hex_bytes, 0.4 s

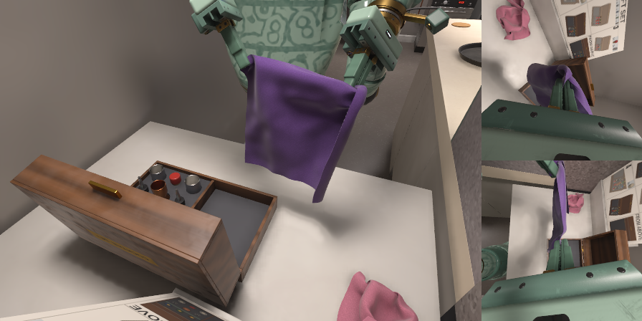R -4 183 505, 43 81 -40, -25 -32 -91, 2. L 174 217 434, -48 63 -61, -69 -70 -18, 2. Base. Camera 584, -3 64 77, 100 5 0

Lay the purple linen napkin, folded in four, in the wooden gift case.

800800800800800800FFF7FF8027F8800800800A36800800800
